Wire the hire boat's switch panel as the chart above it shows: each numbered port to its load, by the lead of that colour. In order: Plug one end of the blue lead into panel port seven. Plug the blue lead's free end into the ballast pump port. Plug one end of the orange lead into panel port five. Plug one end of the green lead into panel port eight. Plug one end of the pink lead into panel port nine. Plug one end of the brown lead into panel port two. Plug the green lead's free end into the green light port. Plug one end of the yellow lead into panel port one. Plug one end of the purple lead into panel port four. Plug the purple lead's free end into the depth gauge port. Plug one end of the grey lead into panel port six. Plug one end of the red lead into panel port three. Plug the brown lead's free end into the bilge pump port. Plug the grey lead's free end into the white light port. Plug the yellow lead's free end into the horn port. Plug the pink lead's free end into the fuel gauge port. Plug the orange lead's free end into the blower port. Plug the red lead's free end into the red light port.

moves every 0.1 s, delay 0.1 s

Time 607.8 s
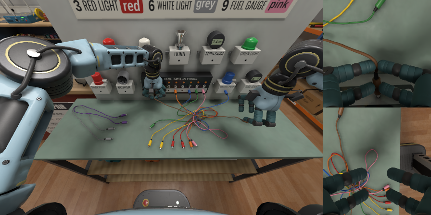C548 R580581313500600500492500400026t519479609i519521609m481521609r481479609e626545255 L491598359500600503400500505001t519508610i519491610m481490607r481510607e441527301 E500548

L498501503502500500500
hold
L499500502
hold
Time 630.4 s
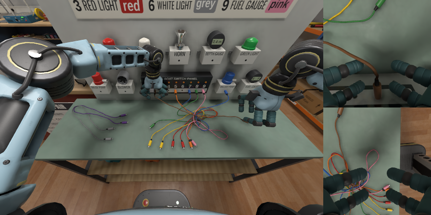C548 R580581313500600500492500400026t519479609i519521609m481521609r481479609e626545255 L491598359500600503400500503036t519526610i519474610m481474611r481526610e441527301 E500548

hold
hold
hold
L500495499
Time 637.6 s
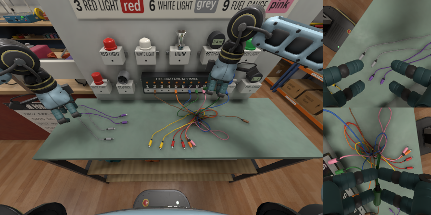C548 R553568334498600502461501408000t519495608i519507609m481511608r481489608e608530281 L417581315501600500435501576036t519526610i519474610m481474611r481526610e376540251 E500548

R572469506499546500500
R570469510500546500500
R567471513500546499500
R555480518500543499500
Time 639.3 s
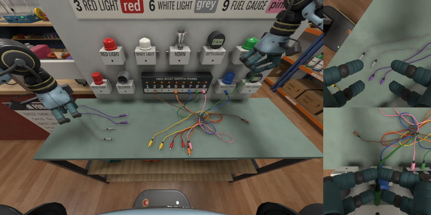C548 R593556353500600503400500499000t519495608i519507609m481511608r481489608e608527280 L417581315500600500435500576036t519526610i519474610m481474611r481526610e376540251 E500548

R500500509501498499500
R500500513
R500500513501498500500
R500499511
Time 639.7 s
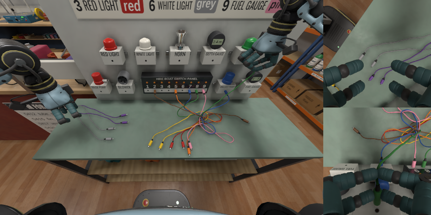C548 R593557355500600504400500497000t519495608i519507609m481511608r481489608e606527282 L417581315500600500435500576036t519526610i519474610m481474611r481526610e376540251 E500548

R500499506
R500499502501500500500
hold
hold
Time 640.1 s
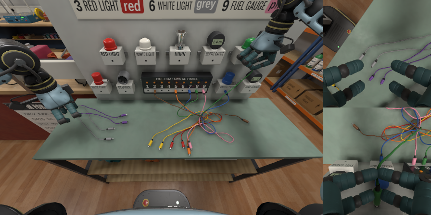C548 R593556359500600505400500496000t519495608i519507609m481511608r481489608e603527285 L417581315500600500435500576036t519526610i519474610m481474611r481526610e376540252 E500548

Rt500509493i500486488m500487490r500513490
R500500501t500511490i500483483m500483486r500517486
Rt500512490i500482483m500483485r500517485
R500500501m500483485
R500500502i500482483
R500501503
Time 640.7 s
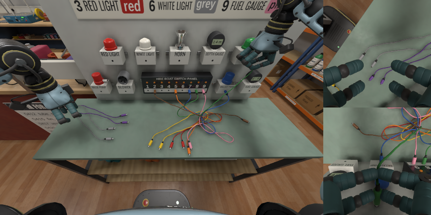C548 R593556359500600505400500496000t519495608i519507609m481511608r481489608e603527285 L417581315500600500435500576036t519526610i519474610m481474611r481526610e376540252 E500548

R500501506500501500500
R500502508
R500502511
R500502512
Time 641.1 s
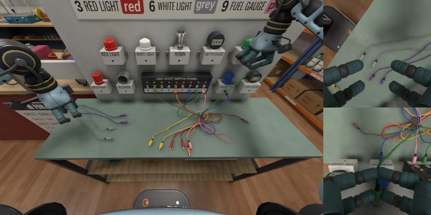C548 R592557360500600505400500497000t519495608i519507609m481511608r481489608e602527286 L417581315500600500435500576036t519526610i519474610m481474611r481526610e376540253 E500548

R500502511
hold
R500503505499500500500
R500502502
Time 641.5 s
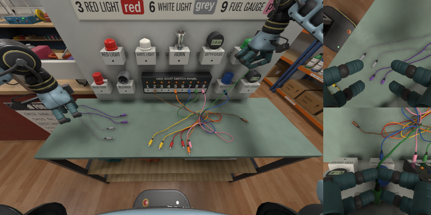C548 R593556363500600506400500497000t519495608i519507609m481511608r481490608e600527289 L417581316500600500435500576036t519526610i519474610m481474611r481526610e376540254 E500548

R500502499
R500501497
R500501497
hold
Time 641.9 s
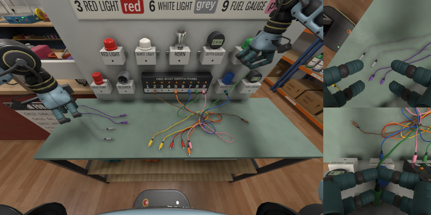C548 R593556361500600506400500497000t519495608i519507609m481511608r481490608e602527287 L417581315501600500435500576036t519526610i519474610m481474611r481526610e376540252 E500548

hold
hold
R500501499t500509491i500484485m500485487r500515487 L508502498500509500500t500496499i500504499m500503499r500496499
Rt500500496i500495493m500494494r500506494 L518504498500519500500
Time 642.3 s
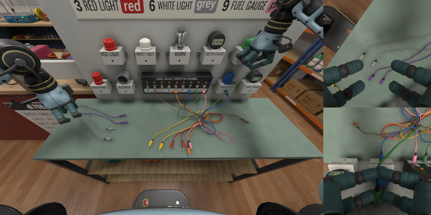C548 R593556360500600505400500497000t519495608i519507609m481511608r481490608e602527286 L417581315500600500435500576036t519526610i519474610m481474611r481526610e376540252 E500548

R500501500t500489500i500509499m500505500r500494500 L534509497500536500500e507485515
R500501501t500488501i500514501m500510502r500490502 L548512497501549500500t500497499i500503499m500503499r500497499
Rt500486502i500515502m500510502r500490502 L559515497500559500500t500499499i500501499m500502499r500499499
R500499499t500492501i500509501 L565516497500563500500t500497498i500504498m500504498r500496498
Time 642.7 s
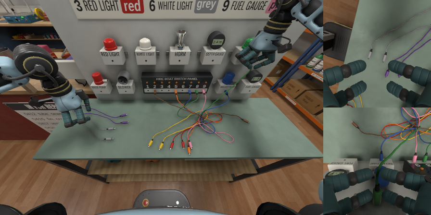C548 R593557361500600505400500497014t519485608i519515608m481516608r481483608e602527286 L429585315500600500472500596028t519522609i519478609m481477610r481522609e378536256 E500548

R500495497m500503500r500497500 L569517496500565499500t500499500i500501500m500501500r500499500e529476544
R500491494500499500500i500501500 L571517495500566499500t500498500i500503499m500503499r500498499e534479546
R500484485499494500500r500501500 L573517494500566498500t500500501i500500501m500501501r500501501e541482548
R501479474498488500500 L574517494500566498500e546488549
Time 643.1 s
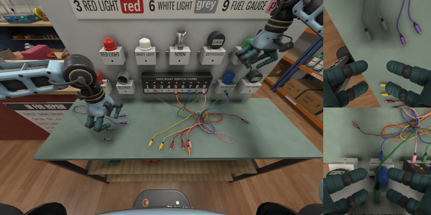C548 R592555360500600505400500496025t519479609i519521609m481521609r481479609e602527285 L452591314498600499546501589023t519520609i519480608m481479609r481520608e387528270 E500548

R501477457497476500500e521493475 L576517493500566498500e552494548
R501480443496465500500e527492464 L577517491500566498500t500501500e557500546
R497492436496454499500e531496458 L578516489500566498500e561505543
R492507436496448500500e531507459 L577518487500565498500e563510538
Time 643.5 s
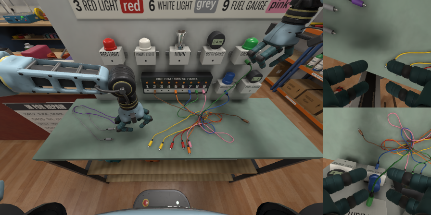C548 R593548345500600503405501468026t519479609i519521609m481521609r481480609e608524278 L477596312498600500595502531025t519520609i519480609m481480610r481521609e405524287 E500548

R485525441497442500500e530519464 L569525487500557498500e559515532
R480538446497439500500e527527468 L556536489500547498500e552521525
R476544450498437501500 L536549492500531498500
R474544454498439501500 L518556495
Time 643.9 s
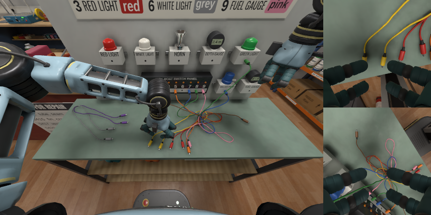C548 R588557326501600501446501416026t519479609i519521609m481521609r481480609e618529264 L499606308498600500594502467025t519521609i519480609m481480610r481521609e425528299 E500548

R477536462498450501500 L506549497501506498500
R482526472498463501500 L500536499501502498500
R489515483499478501500 L499519499
L499508500
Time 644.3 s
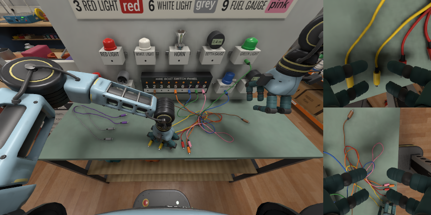C548 R581569315501600500499500400026t519479609i519521609m481521609r481480609e624537257 L502621308499600500591501459025t519521609i519480609m481480610r481521609e432537303 E500548

hold
hold
L499500499
hold
hold
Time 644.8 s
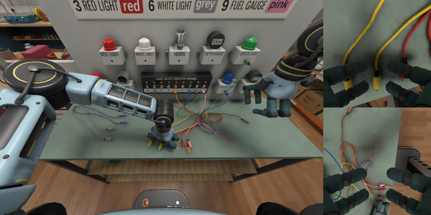C548 R581570313500600499505500400026t519479609i519521609m481521609r481480609e624539256 L502623308500600500591500458025t519521609i519480609m481480610r481521609e432538303 E500548

hold
R497499498 L498500499
hold
hold
hold
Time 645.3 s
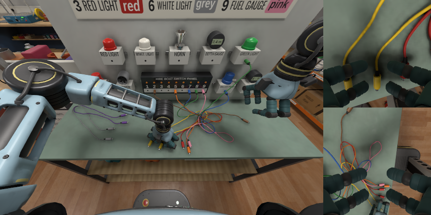C548 R580570313500600499505499400026t519479609i519521609m481521609r481480609e624538256 L502623308500600500591500458025t519521609i519480609m481480610r481521609e432538303 E500548

R499500499
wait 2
L499505500t500495500i500505500m500505500r500495500
L499510500
L499513500t500495500i500505500m500505500r500495500
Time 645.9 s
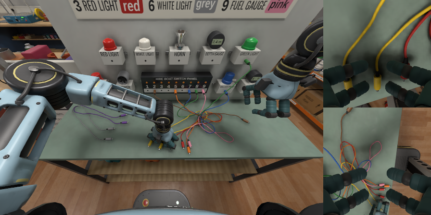C548 R580570313500600499505499400026t519479609i519521609m481521609r481480609e624539256 L502624308500600500591500459021t519519609i519482609m481482610r481519609e432538303 E500548

L499512500t500495500i500505500m500505500r500495500
L500508499t500495500i500505500m500505500r500495500
Lt500495500i500505500m500505500r500495500
L499503499t500495500i500505500m500500501r500500501
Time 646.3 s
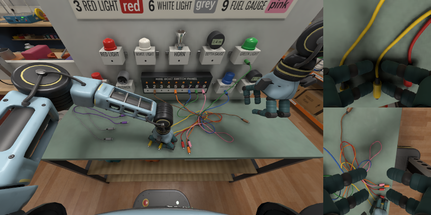C548 R580570313500600499505499400026t519479609i519521609m481521609r481480609e624539256 L502627308500600500591500458010t519513609i519487609m481487609r481514609e433540304 E500548

Lt500495500i500505500m500499500r500501500
Lt500495500i500505500
Lt500496501i500504501
Lt500496501i500504501
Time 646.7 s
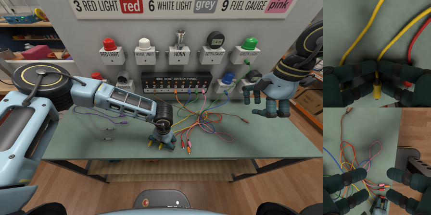C548 R580570313500600499505499400026t519479609i519521609m481521609r481480609e624539256 L502627308500600500591500458000t519507608i519492608m481487608r481513608e433540304 E500548

Lt500499499i500502499m500502499r500498499
Lt500496497i500507495m500507496r500493496
Lt500493494i500511491m500512492r500488492
L499501499t500492494i500512491m500512492r500488492
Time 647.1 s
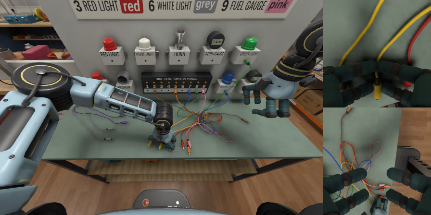C548 R580570313500600499505499400026t519479609i519521609m481521609r481480609e624539256 L502627308500600501591500458000t519506608i519493608m481488608r481513608e433540304 E500548

L499498499
L499487499
L499471499
L499450499500499500500
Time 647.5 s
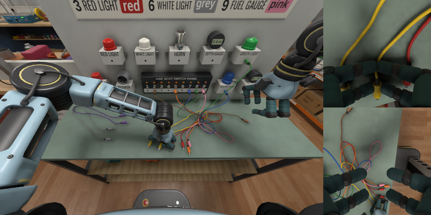C548 R580570313500600499505499400026t519479609i519521609m481521609r481480609e624538256 L502625308500600500591500459000t519506608i519493608m481489608r481512607e432540303 E500548

L498437500500496500500e489469490
L494440506499484500500
L488451513499470500500
L482467520499453500500
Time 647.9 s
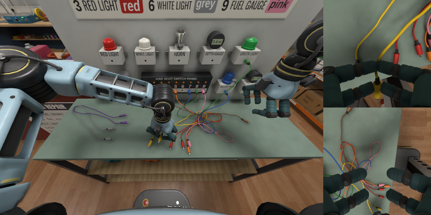C548 R580570313500600499505499400026t519479609i519521609m481521609r481480609e624539256 L501606309500600501595500468000t519506608i519493608m481489608r481512607e428531301 E500548

L478478525499441500500
L476486525499435500500e486488491
L476489524499433500500e488488491
R499499499 L476490522500433500500e489488491
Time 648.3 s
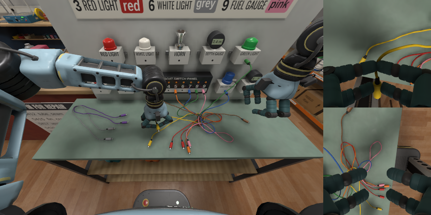C548 R580570313500600499505499400026t519479609i519521609m481521609r481480609e625538256 L495599316501600499597499525000t519506608i519493608m481489608r481512607e423526297 E500548

L477492520500432500500e490490492
L479493519500432500500e492490492
L481493518499432500500e495490493
L483493517500432500500e498489493
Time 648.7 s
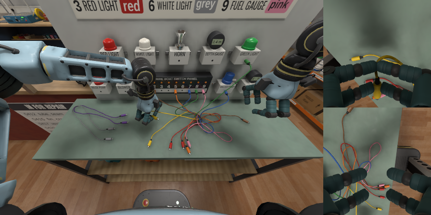C548 R580570313500600499505499400026t519479609i519521609m481521609r481480609e625538256 L487596325502600500541500591000t519506608i519494608m481489608r481512607e419522294 E500548

L485493516500432500500e500489494
L488494517500433500500e503489495
L490494517500433500500e506489496
L492494519501433500500e510488497
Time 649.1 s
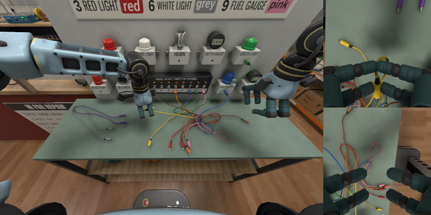C548 R580570313500600499505499400026t519479609i519521609m481521609r481480609e625539256 L482594331502600501463500593000t519506608i519494608m481489608r481512607e418518292 E500548

L493495520501433500500e513489498
L496500524501438500500
L498506528501444500500
L501513533501454500500
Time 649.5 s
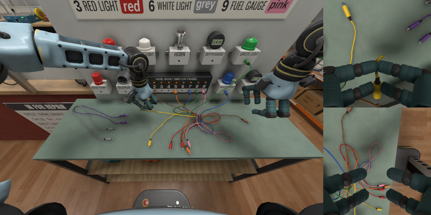C548 R580570313500600499505499400026t519479609i519521609m481521609r481480609e625539256 L481593339501600502409500541000t519506608i519494608m481489608r481512608e422515291 E500548

L502516535501464500500
L502514530501477500500
L501508522501488500500
L500503511
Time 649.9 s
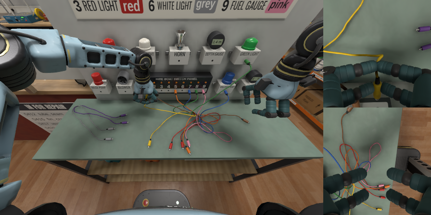C548 R580570313500600499505499400026t519479609i519521609m481521609r481480609e624538256 L481598350500600502400499501000t519506608i519494608m481489608r481512608e430518295 E500548

L499501504
hold
L499500499501500499500
hold
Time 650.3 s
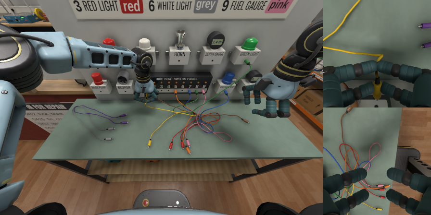C548 R580570313500600499505499400026t519479609i519521609m481521609r481480609e625539256 L481598352500600503400500499000t519506608i519494608m481489608r481512608e432520297 E500548

hold
L499499499500500500500
hold
hold
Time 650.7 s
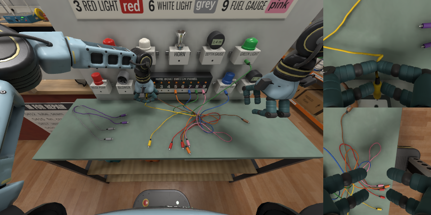C548 R580570313500600499505499400026t519479609i519521609m481521609r481480609e625539256 L481598352500600503400500499000t519506608i519494608m481489608r481512608e431520296 E500548

hold
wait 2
L499500503
L499500507499499500500t500491493i500514488m500514490r500486490
L500500512t500490492i500515487m500514489r500485489
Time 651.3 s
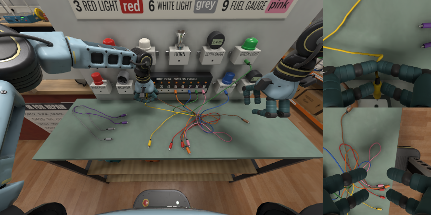C548 R580570313500600499505499400026t519479609i519521609m481521609r481480609e625539256 L481598352500600503400500499000t519506608i519494608m481489608r481512608e432520297 E500548

L500501514
L500501515
L499501514m500515488r500485488
L499500513e506514506
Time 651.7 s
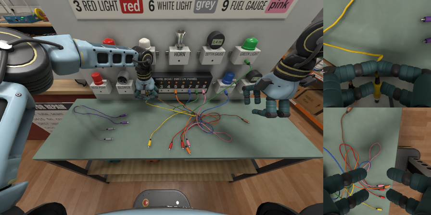C548 R580570313500600499505499400026t519479609i519521609m481521609r481480609e625539256 L482599356500600502400500498000t519505608i519494608m481490608r481511608e435523298 E500548

L498501513m500513490e504515506
L498502513i500516486e503515506
Lr500486489e502511505
L498502506
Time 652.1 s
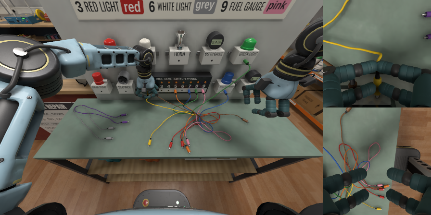C548 R580570314500600500505500400026t519479609i519521609m481521609r481480609e624539258 L482598361500600502400500498000t519505608i519494608m481491607r481510607e436527302 E500548

L498501501
L498501497
L498500495
L498500495
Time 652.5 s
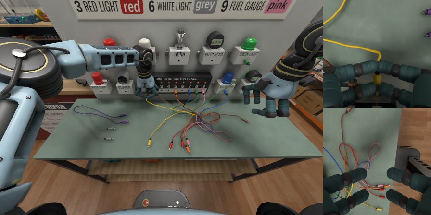C548 R580570314500600499505499400026t519479609i519521609m481521609r481480609e624538257 L482598361500600503400500498000t519505608i519494608m481491608r481510607e435527301 E500548

hold
L499500497m500514489
L499500498m500514488
hold
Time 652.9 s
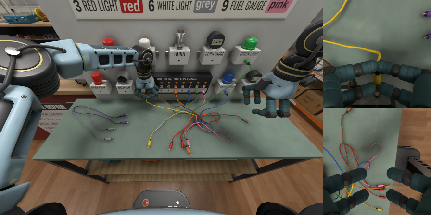C548 R580570313500600499505499400026t519479609i519521609m481521609r481480609e624538256 L481598359500600502400500498000t519505608i519494608m481491608r481510608e434527300 E500548

hold
hold
L499500496
L499502492
L499506483500498500500
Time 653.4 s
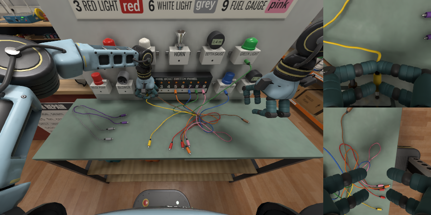C548 R580570313500600499505499400026t519479609i519521609m481521609r481480609e624538256 L482599358500600502400500498000t519505608i519494608m481491608r481510608e433527300 E500548

L499512476500497500500
L499525471499496500500
L500537472498496500500
L500547475497497500500
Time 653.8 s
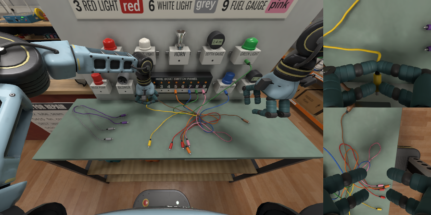C548 R580570313500600499505499400026t519479609i519521609m481521609r481480609e625539256 L482602353500600503400500495000t519505608i519494608m481491608r481510608e430525298 E500548

L500550480498498500500
L499545489t500489491m500509494r500491493
L499537495
L499525498
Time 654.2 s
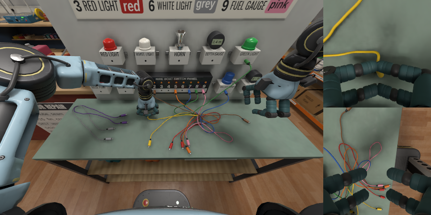C548 R580570313500600499505499400026t519479609i519521609m481521609r481480609e625539256 L482620346500600500400500492000t519505608i519494608m481495604r481506605e430530300 E500548

L499515499
L499506499m500509493
hold
hold
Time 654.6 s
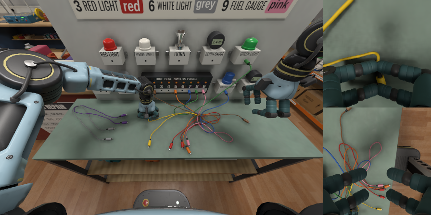C548 R580570313500600499505499400026t519479609i519521609m481521609r481480609e625539256 L482625346500600500400500492000t519505608i519494608m481495605r481506605e431533302 E500548

L499502499
hold
hold
Lt500491492i500514488m500507494r500493494
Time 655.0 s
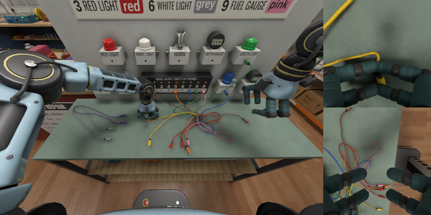C548 R580570313500600499505499400026t519479609i519521609m481521609r481480609e624539256 L482625346500600500400500492000t519505608i519494608m481495605r481506605e431533302 E500548

Lt500501497i500503495m500498499r500502499
L499502499t500512500i500489500m500487503r500512503
Lt500514501i500484501m500483505r500516505
Lt500516502i500483502r500516505
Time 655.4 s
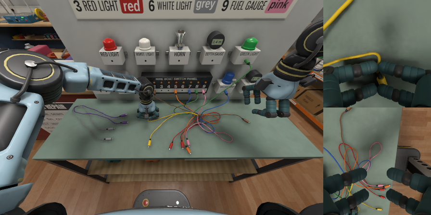C548 R580570313500600499505499400026t519479609i519521609m481521609r481480609e624539256 L482625346500600500400500492000t519508607i519493607m481493605r481508604e431533302 E500548

Lt500512501i500490501m500491502r500515506
Lt500504500i500496500r500514506
Lr500513506
Lt500498500r500512507
